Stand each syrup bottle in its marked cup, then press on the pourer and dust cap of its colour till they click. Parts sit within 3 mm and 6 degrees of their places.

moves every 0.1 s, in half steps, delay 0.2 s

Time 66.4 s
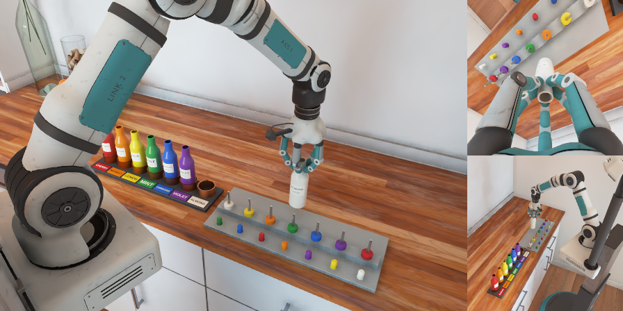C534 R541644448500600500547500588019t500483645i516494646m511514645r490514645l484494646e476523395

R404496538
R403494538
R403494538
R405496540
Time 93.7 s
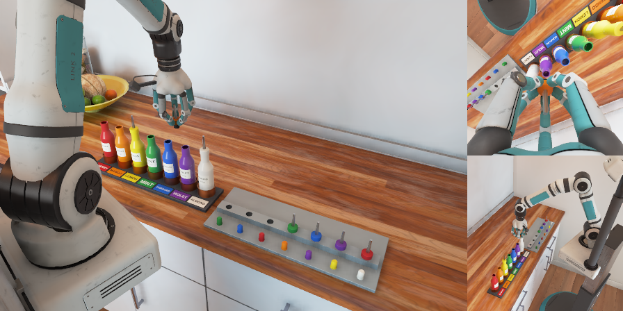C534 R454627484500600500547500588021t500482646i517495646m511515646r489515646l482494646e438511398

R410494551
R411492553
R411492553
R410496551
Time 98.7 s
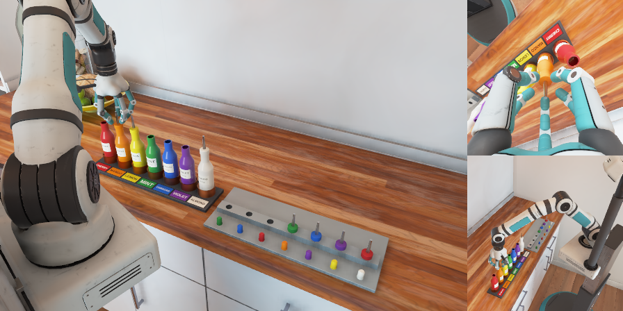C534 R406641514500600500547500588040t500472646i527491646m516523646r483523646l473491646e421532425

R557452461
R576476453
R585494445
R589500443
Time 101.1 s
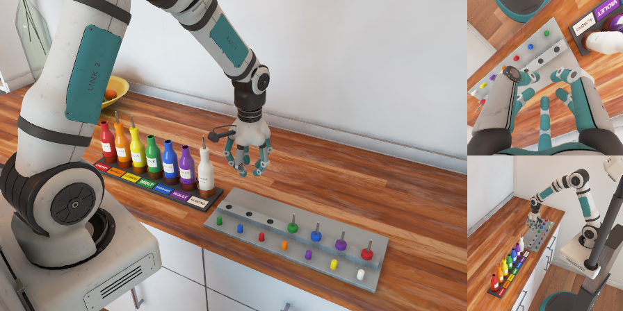C534 R514649447499600500547500588040t500472646i527491646m516523646r483523646l473491646e464516394

R579544448
R577548448
R568548456
R552544466
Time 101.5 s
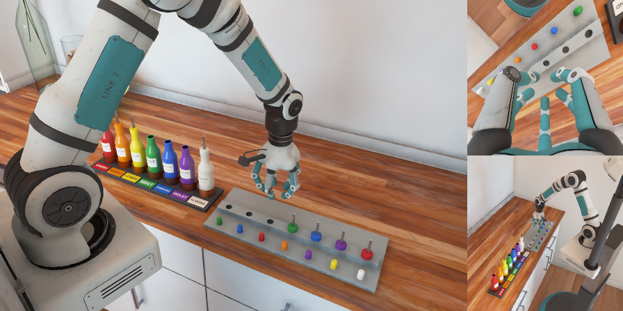C534 R530658437499600500547500588040t500472646i527491646m516523646r483523646l473491646e474520394

R531534477
R512516488
hold
hold
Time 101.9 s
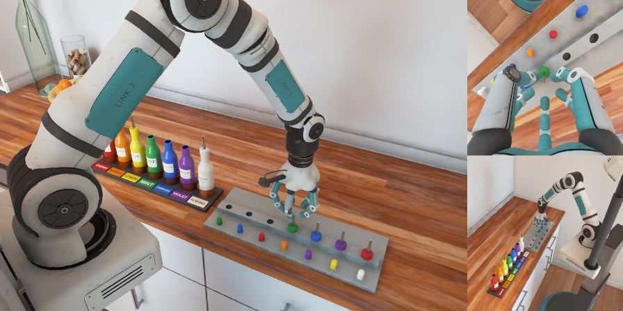C534 R540667431499600500547500588040t500472646i527491646m516523646r483523646l473491646e484528394

hold
hold
R500526500
R500552500i499500500m500499500r501499500l501500500
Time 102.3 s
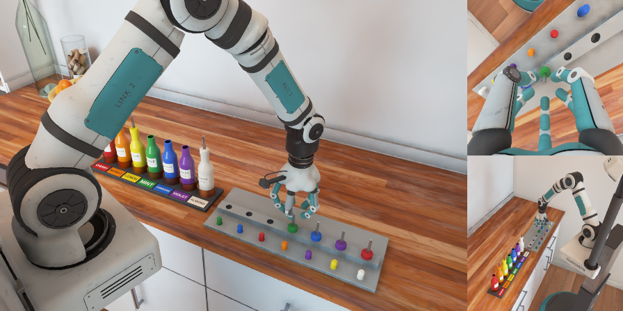C534 R540667431500600500547500588040t500472646i527491646m516523646r483523646l473491646e484528394

R500564500t500504500i496501500m498496500r503496500l504502500
R500558498t500508500i492503500m496493500r505494500l507503500
R497542496t500510500i490503500m494492500r506492500l510503500
R497522496t500502499i495502498m497496498r503496498l505501498
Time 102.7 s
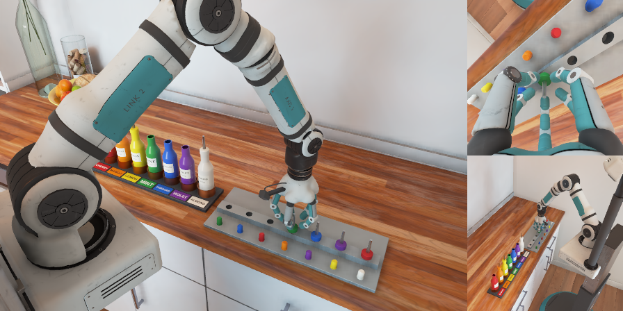C534 R540679431500600500547500588036t500473646i525492646m515521646r484521646l475492646e488533397

R498508498t500509496i486505493m491488493r509488493l514504493
Rt500516490i478507485m486481485r514481485l522507485
R500500498t500520488i473509481m484478482r516477482l527509481
Ri474508482m485479483
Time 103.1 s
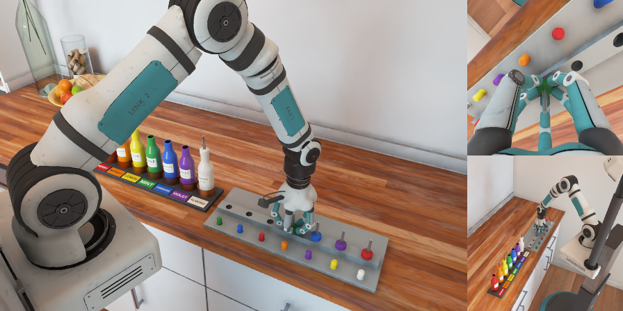C534 R540683431500600500547500588022t500480645i518494645m511515645r489515645l482494645e491537398

R500494498t500518489r515479483l526509482
R500474498
R498448500
R485424506
R470412514
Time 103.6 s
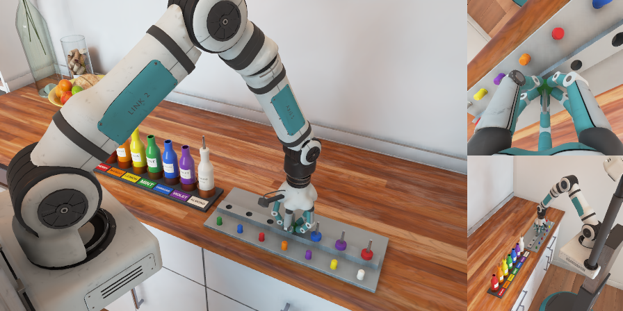C534 R540681431500600500547500588020t500481645i518495645m510514644r490515645l482494645e490536398

R449418528500498500500
R433430540
R424440547
R422446548
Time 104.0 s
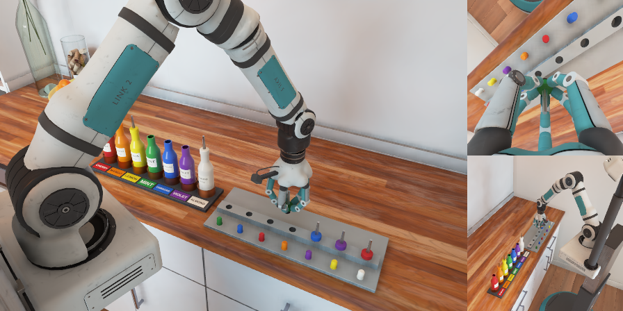C534 R534664435500600500547500588020t500481645i518495645m510514644r490515645l482494645e479525395

R422448548i474507483l526507483
R422448548
R420446548
R420446546
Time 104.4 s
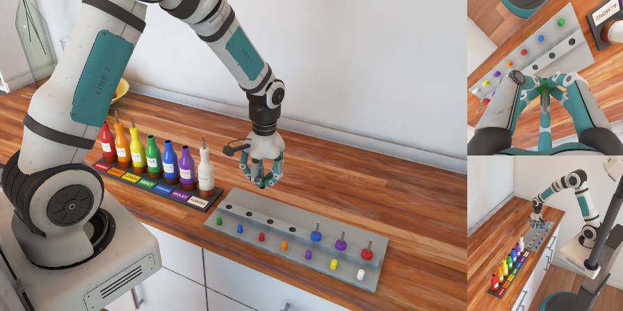C534 R517652446501600500546500589020t500481645i518494645m510514644r490515645l482494645e466517395

R422446546
R422448548
R422448548
R422448548
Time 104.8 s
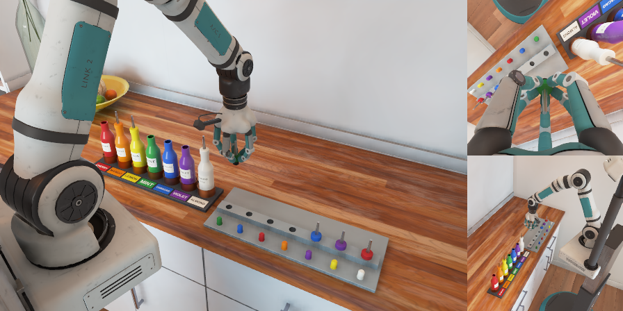C534 R499640457501600500546500589020t500481645i518494645m510514644r490514645l482494645e455512393

R420456548
R416468549
R413486553
R413504553
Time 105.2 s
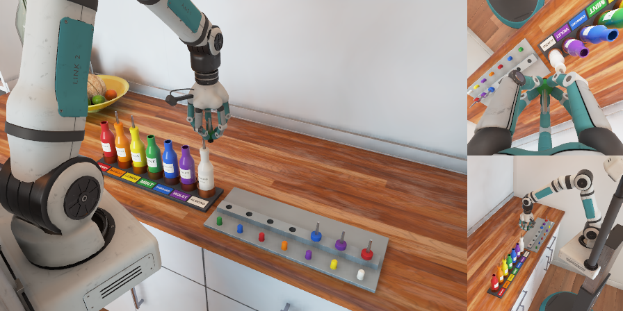C534 R479629470501600500546500589020t500481645i518494645m510514644r490514645l482494645e445509393

R413516553
R412522551i474506483m486479484r514478483l526508482
R412524551
R414524551
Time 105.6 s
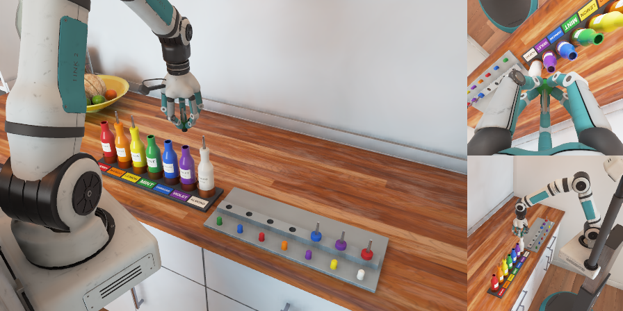C534 R462630481501600500546500589020t500481645i518494645m510514644r490514645l482494645e441511398

R418530550
R424536545
R442538533
R464536519
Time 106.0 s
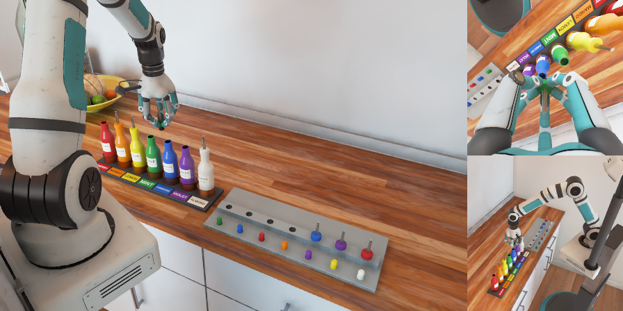C534 R444636493500600500546500589020t500481645i517494645m511514644r489514645l482494645e436517409

R485522506
R496506501
hold
hold
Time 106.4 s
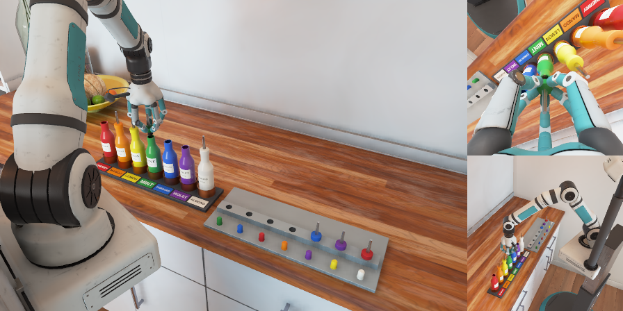C534 R435644499500600500546500589020t500481645i517494645m511514644r489514645l482494645e433522416

R499502496
R502506498
R502516498
R499524496
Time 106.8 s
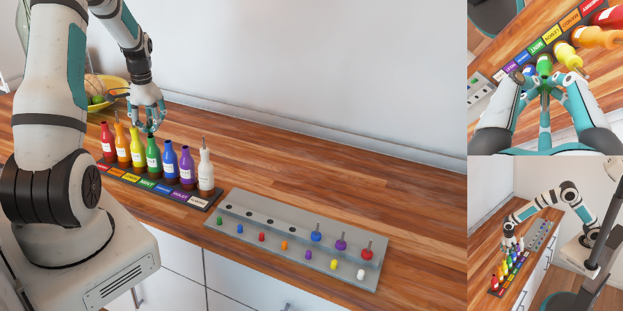C534 R435644499500600500546500589020t500481645i517494645m511514644r489514645l482494645e433522416

R499528496
R500528498
R501530496t500519488m487480484l527507482
R501538494t500518489i474509482m484479483r516479482l526509482
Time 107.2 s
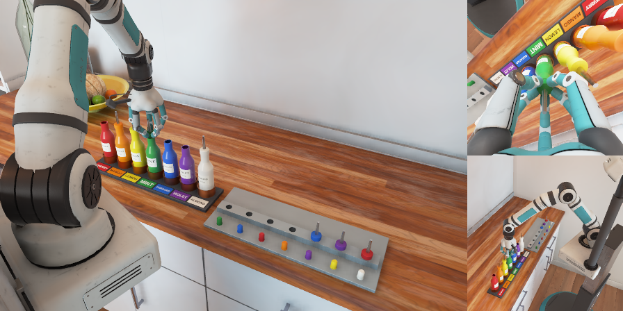C534 R435649499500600500546500589020t500481645i517494645m511514644r489514645l482494645e433524418

R499538496
R499534496
R501522496
R501506496
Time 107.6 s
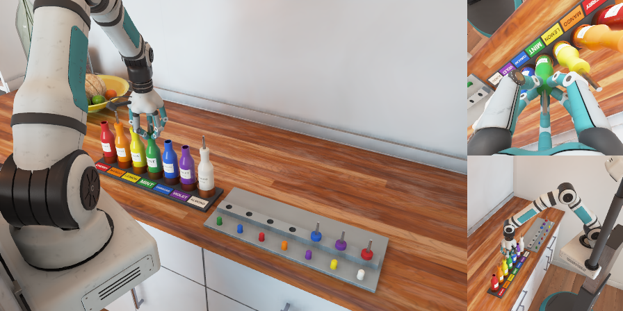C534 R435650499500600501546499589020t500481644i517494644m510514644r490514644l482494644e433525420

R501490496
R501478496
R501476496
R501482496
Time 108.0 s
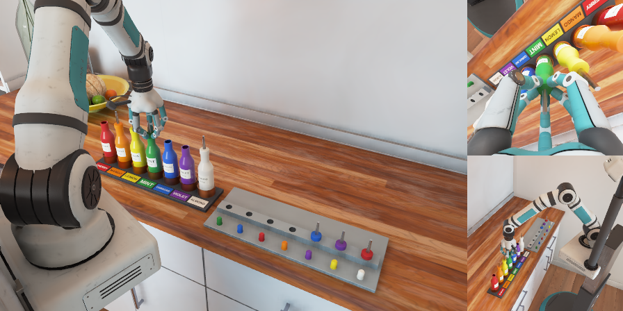C534 R434650500500600500546500589020t500481644i518494645m510514644r490514644l482494644e433525419

hold
hold
R499496496
hold
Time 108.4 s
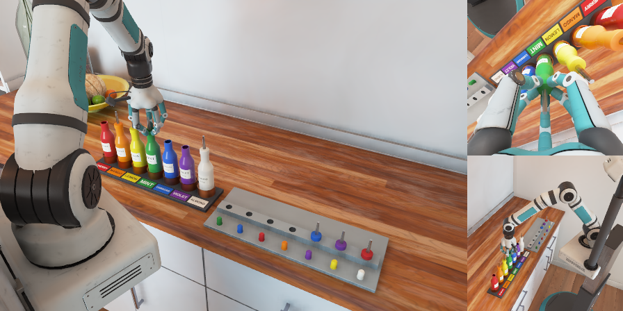C534 R435647499500600500546500589020t500481644i518494645m510514644r490514644l482494645e433523417

R499498496
R500508498
R502520498t500514493i480506488m488483488r512483488l520507488
R502518498t500505498i493502497m496494497r504494497l507502497
Rt500499500i501500500m500501500r500500499l500500499
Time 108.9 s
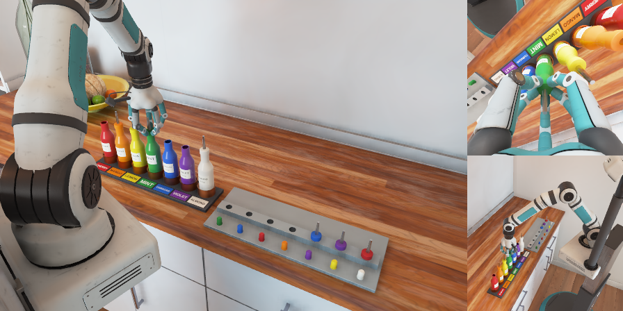C534 R435648499500600500546500589020t500481644i518494645m510514644r490514644l482494645e433523418

Rr500501500l500500499
R499502496m500500499l500500499
Rt500500499i500500499m500500499r500500499l499500500
Rt500497500i502499500m502502500r499502500l498499500
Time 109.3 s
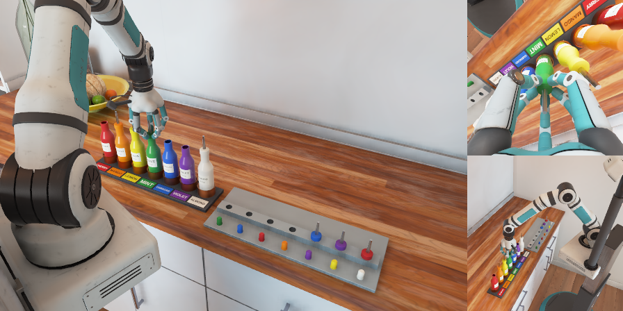C534 R435650500500600500546500589024t500479645i519494645m511516645r489516645l480494645e433524419

Rt500496500i504499500m502503500r498503500l497499500
R499488496t500496500m502503500r498503500l497499500
R501464496t500499500
R505436493t500499501i503499501m502503501r498503501l497499501
R512414488t500498501i503499501m503504501r497503501l497499501
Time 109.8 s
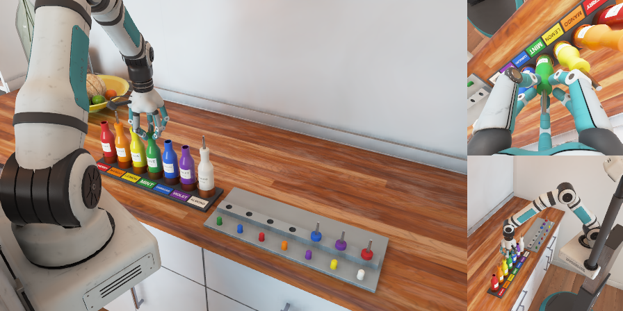C534 R435649500500600500546500589030t500475645i522493645m513518645r487518645l478493645e433524418

R525414480t500498501i503499501m503503501r497503501l497499501
R546434467t500498501m502503501r498502501
R564462456i502499501
R581486448l499500501
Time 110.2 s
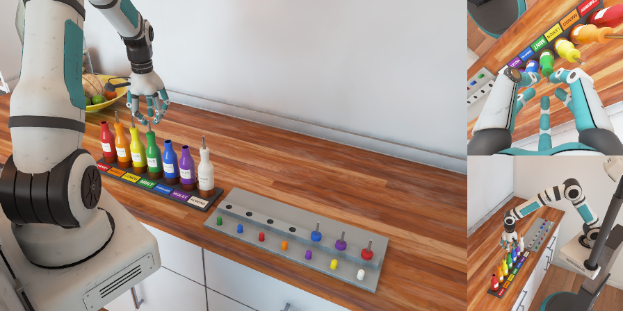C534 R438633497500600500546500589037t500473646i525492646m516522645r484521645l475492646e434517410

R589498443r500501501
R592504440
R592506438
R592506438
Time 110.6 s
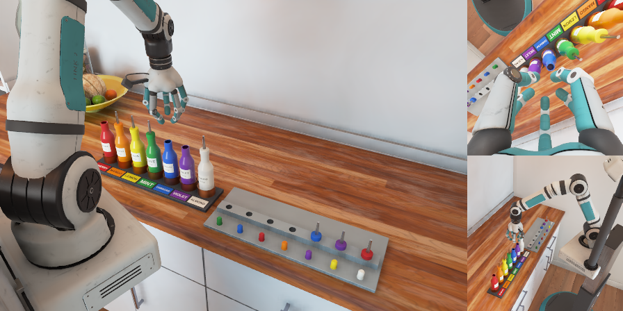C534 R454629487500600500546500589040t500472646i527491647m517523646r483523646l473491647e439512401

R590508440
R590512440
R588520441
R589528443
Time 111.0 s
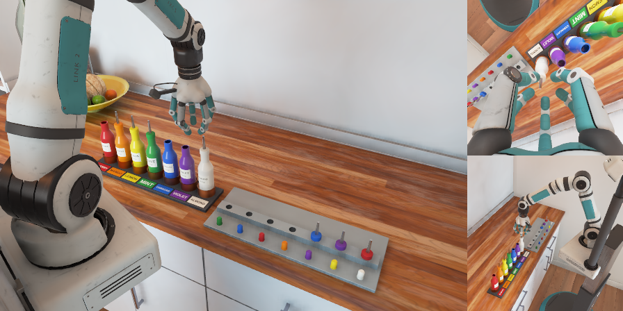C534 R475631474499600500546500589040t500472646i527491647m517523646r483523647l473491647e445510395

R587532443
R587536443
R587536443
R585536443
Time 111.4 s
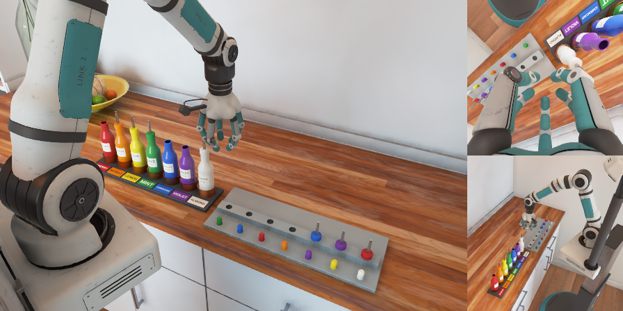C534 R494637462499600500546500589040t500472646i527491647m517523646r483523647l473491647e452511393

R585536443
R587536443
R587536443
R585536445
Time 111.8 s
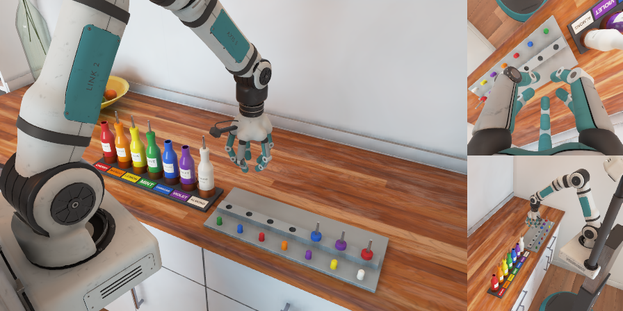C534 R513645449499600500546500589040t500472646i527491647m517523646r483523647l473491647e462514393

R585536445
R587536443
R585538443
R583542446
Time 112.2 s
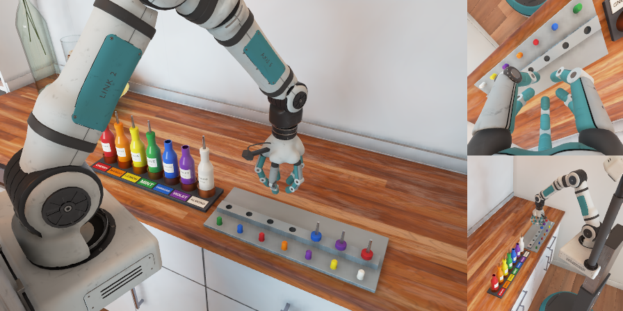C534 R532654437499600500546500589040t500472646i527491647m517523646r483523647l473491647e474520392

R572542453
R553540464
R531532477
R513514490
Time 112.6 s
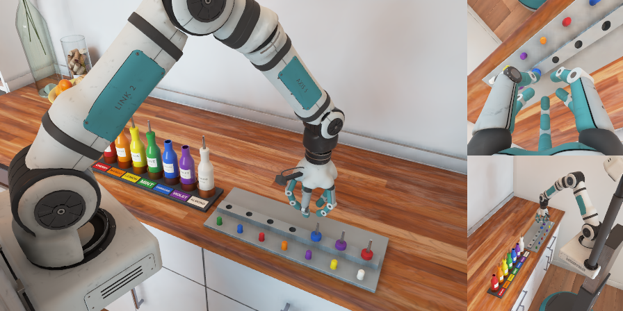C534 R550663426499600500546500589040t500472646i527491647m517523646r483523647l473491647e487529390

hold
hold
hold
hold
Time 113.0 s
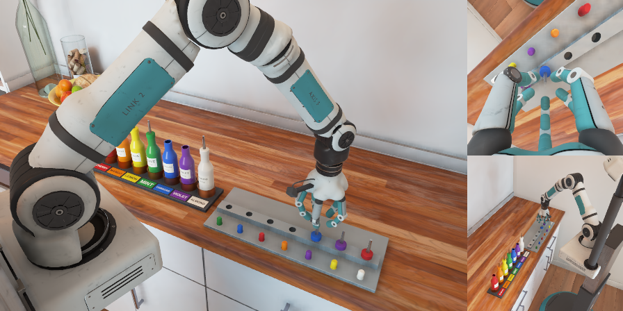C534 R555667423500600500546500589040t500472646i527491647m517523646r483523647l473491647e491532390

hold
R498500498
hold
R498498498
hold
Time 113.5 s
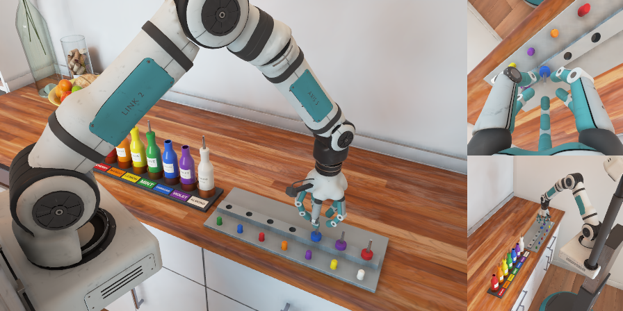C534 R554668423500600500546500589040t500472646i527491647m517523646r483523647l473491647e491532390

hold
R498526498
R498552498t500501500i498501500m500500501r501498500l502501500
R500564498t500505500i495502500m498497501r503495500l505502500
R500558498t500508500i491503500m496494500r505492500l508503500
R498542498i495502500m494491500r503495500l505501500
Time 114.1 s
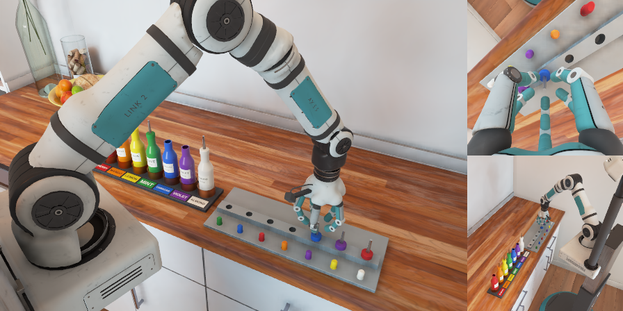C534 R554673423500600500546500589040t500472646i527491647m517523646r484523647l473491647e493535391

R500522498t500505500i494502499m497495499r504495499l506501499
R500508498t500502500i496501499m497496499r503496499l505501499
Rt500504498i493502497m496495497r505494497l507502497
Rt500513493i482505490m489486490r511485490l517506490
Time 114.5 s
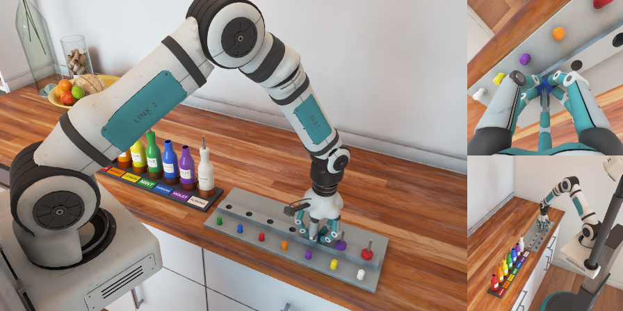C534 R554683423500600500546500589025t500479647i520494647m512516647r488517647l480493647e497541393

Rt500520488i473508482m484478483r516477482l526509482
R498496498t500517490i477507485m486482486r514480485l522507485
R498474498t500513493i481506489m490486490r511484489l518506490
R496448501t500513492i481506488r512484488l518506489
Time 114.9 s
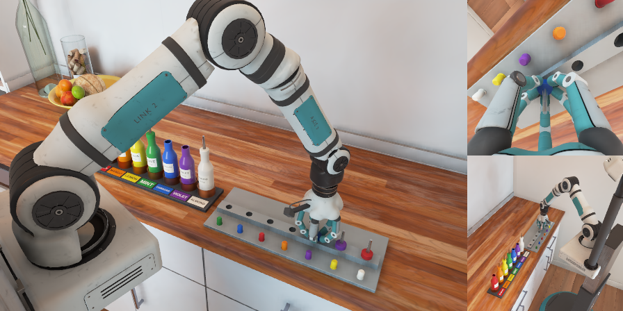C534 R554683423500600500546500589021t500481646i518494646m511515646r489515646l482494646e497542393

R485426506t500514492i480506488m489485489l519506489
R470414514l519506488
R450422530
R433438542t500516491i477506485m487482487r514481485l522507486
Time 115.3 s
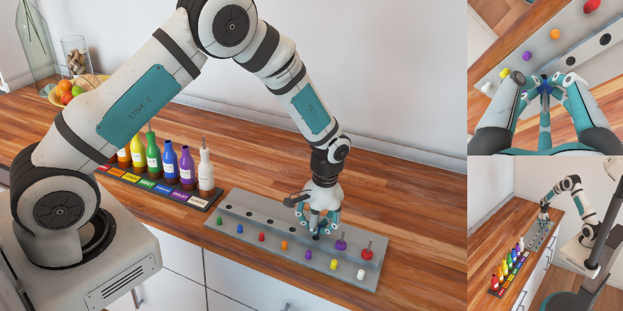C534 R553674424500600500546500589021t500481646i518495646m511515646r489515646l482494646e493535392

R422448548t500515492i479506487m489484488r513482487l520506488
R418452550t500514492m489484489r512483487
R418454550
R418454548t500516491i477506485m487482487r514481485l522507486
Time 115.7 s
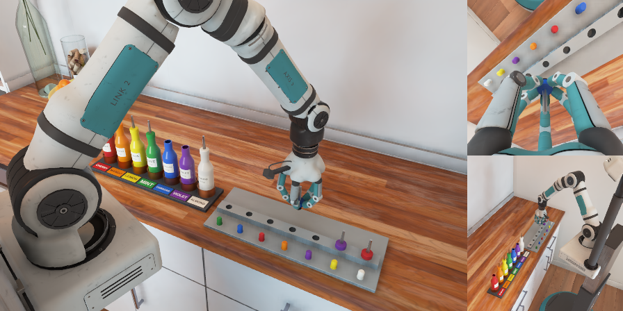C534 R540659433500600500546500589021t500481646i518495646m511515646r489515646l482494646e480524392

R418454548t500519489i474507483m486480485r515479483l525507484
R418454548t500521487i472508480m484478482r517476480l527508481
R418454550
R418454550
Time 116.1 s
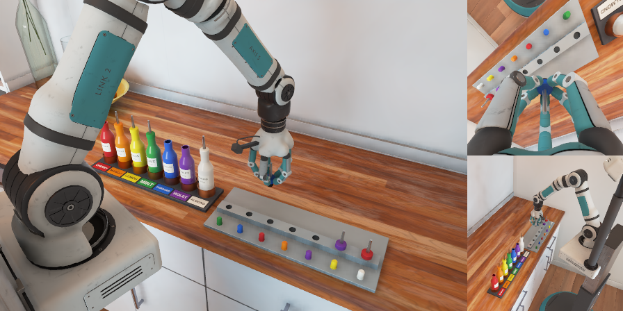C534 R522649444501600500546500589021t500481646i518495646m511514645r489514646l482494646e467517393

R418454548m485478482
R420454548
R420454548
R420456548
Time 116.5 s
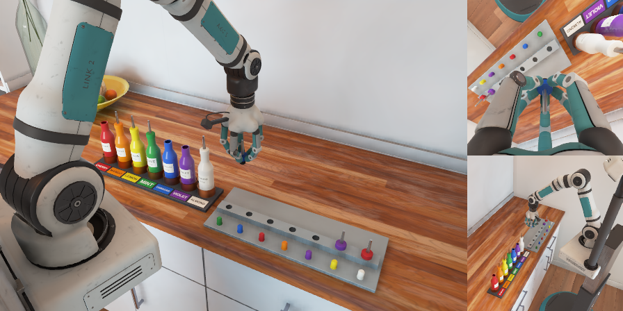C534 R504639456501600500546500589020t500481646i518495646m511514645r489514646l482494646e456512393

R418458550t500518489i474507483m486480485r515479483l525507484
R416466551t500517490i476506484m488482486r514480484l523506485
R412482551t500518489i474507483m487480485r515479483l525507484
R413502553t500521487i472507480m485478483r516477480l527508481
